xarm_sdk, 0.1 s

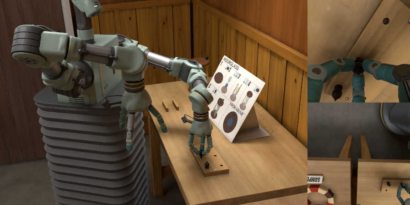R 361 -378 1119, 0 0 -100, 0 100 0, 142, tips 0 -82 147, 71 41 147, -71 41 147. L 488 -23 854, 0 0 -100, 0 100 0, 12, tips 0 14 146, 13 -7 146, -12 -7 146. Base. Camera 751 -1375 1710, -29 86 -42, 95 29 -6
right.set_servo_cartesian([360.5, -377.7, 1118.5, 179.8, -0.1, -180.0])
right.set_gripper_position(850)
right.move_thumb(0.0, -81.8, 146.7)
right.move_index(70.7, 40.8, 146.7)
right.move_middle(-70.7, 40.8, 146.7)
left.set_servo_cartesian([488.3, -23.2, 853.8, 179.8, -0.2, -179.7])
left.set_gripper_position(73)
left.move_thumb(0.0, 14.1, 145.7)
left.move_index(12.9, -6.8, 145.8)
left.move_middle(-11.6, -7.1, 145.5)
base.move(0.0, 0.0, 0.0)

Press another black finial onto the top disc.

left.set_servo_cartesian([482.4, 3.5, 888.4, 179.7, -0.2, -179.7])
left.set_gripper_position(0)
left.move_thumb(0.0, 1.9, 139.6)
left.move_index(-3.4, 2.1, 136.1)
left.move_middle(2.4, 1.2, 136.7)
